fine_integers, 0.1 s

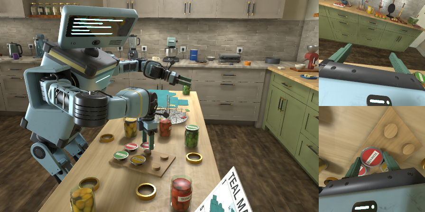R 435 -178 64, 1 0 -100, 59 -81 0, 65. L 588 286 250, 96 2 -27, 2 -100 0, 110. Base. Camera 637 -1065 553, -16 93 -32, 99 17 1
43528,-17787,6389,29839,9762,153,6458,58790,28579,25031,-24905,-249,-18907,11000,0,0,0

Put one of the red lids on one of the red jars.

44464,-19000,11289,29232,11436,19,6069,58776,28577,24986,-24911,-250,-18902,11000,-22,15,0
